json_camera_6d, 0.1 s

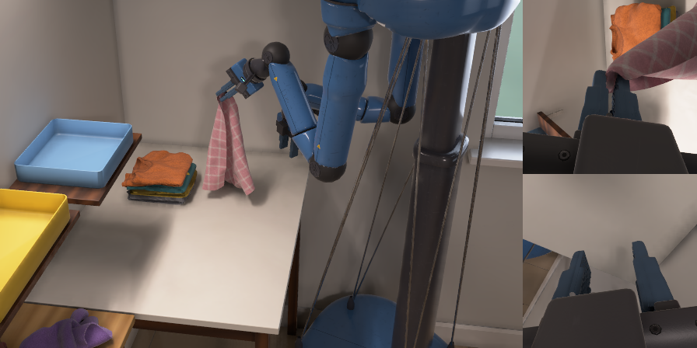R 88 -81 2359, -6 76 65, -58 -55 60, 44. L -109 -228 2100, -66 39 64, 58 81 11, 9. Base. Camera 1232, 0 -86 -51
{"right": {"position": [0.088, -0.081, 2.359], "rotation": [-0.814, 0.336, -0.475, -0.578, -0.554, 0.599], "gripper": 0.044}, "left": {"position": [-0.109, -0.228, 2.100], "rotation": [0.477, -0.448, 0.756, 0.581, 0.806, 0.111], "gripper": 0.009}, "base": [0.000, 0.000, 0.000]}

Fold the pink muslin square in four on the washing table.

{"right": {"position": [0.088, -0.080, 2.359], "rotation": [-0.813, 0.336, -0.475, -0.578, -0.554, 0.599], "gripper": 0.044}, "left": {"position": [-0.113, -0.236, 2.101], "rotation": [0.480, -0.445, 0.756, 0.562, 0.817, 0.124], "gripper": 0.005}, "base": [0.000, 0.000, 0.000]}
